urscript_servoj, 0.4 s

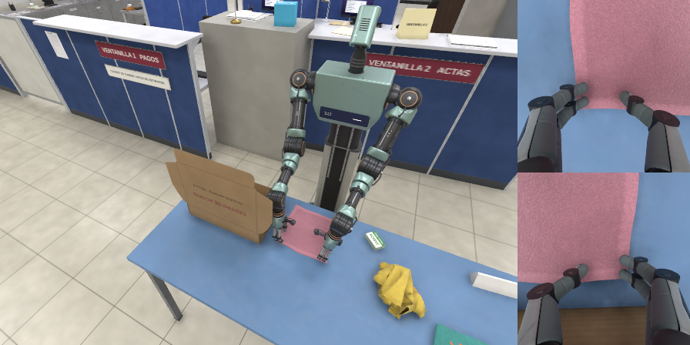R joints 30 -10 52 1 -82 5, 566 -106 21, 0 17 -99, 100 0 0, 44, tips 0 -31 145, 12 30 146, -12 30 146. L joints 31 -10 51 0 -82 5, 568 105 21, 0 -15 -99, -100 1 0, 44, tips 0 32 146, 12 -30 147, -12 -29 147. Torso joints 829. Base. Camera 1291 158 1122, -66 -35 -67, -45 89 -2
servoj([0.5285, -0.1708, 0.9134, 0.0243, -1.4296, 0.0836]) # right
rq_move(166) # right
set_thumb([0.000, -0.031, 0.145]) # right
set_index([0.012, 0.030, 0.146]) # right
set_middle([-0.012, 0.030, 0.146]) # right
servoj([0.5455, -0.1792, 0.8867, 0.0013, -1.4249, 0.0847]) # left
rq_move(166) # left
set_thumb([0.000, 0.032, 0.146]) # left
set_index([0.012, -0.030, 0.147]) # left
set_middle([-0.012, -0.029, 0.147]) # left
set_torso([0.829])
set_base([0.000, 0.000, 0.0000])

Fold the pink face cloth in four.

servoj([0.5371, -0.1708, 0.8886, 0.0259, -1.4159, 0.0847]) # right
rq_move(163) # right
set_middle([-0.012, 0.031, 0.147]) # right
servoj([0.5511, -0.1778, 0.8690, 0.0040, -1.4155, 0.0847]) # left
rq_move(163) # left
set_thumb([0.000, 0.031, 0.145]) # left
set_middle([-0.012, -0.031, 0.147]) # left
set_base([0.000, 0.000, -0.0001])
